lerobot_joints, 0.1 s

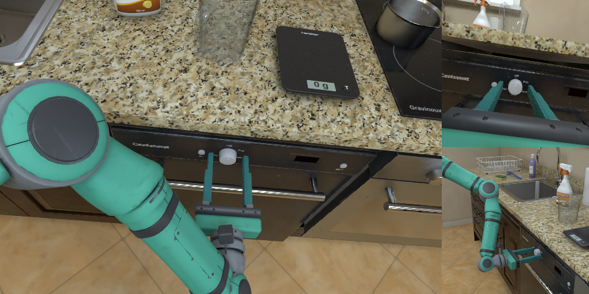R joints 79 71 136 75 -13 -111 -142, 66 -684 776, 71 -70 -1, -70 -71 0, 68. Camera -124 -390 1342, 33 -45 -83, -68 -73 12
{"j1.pos": 78.6, "j2.pos": 70.7, "j3.pos": 135.6, "j4.pos": 75.3, "j5.pos": -13.3, "j6.pos": -111.1, "j7.pos": -142.5, "grip.pos": 53}

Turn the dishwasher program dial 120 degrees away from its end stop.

{"j1.pos": 77.9, "j2.pos": 70.4, "j3.pos": 135.3, "j4.pos": 75.2, "j5.pos": -11.7, "j6.pos": -110.9, "j7.pos": -141.9, "grip.pos": 53}
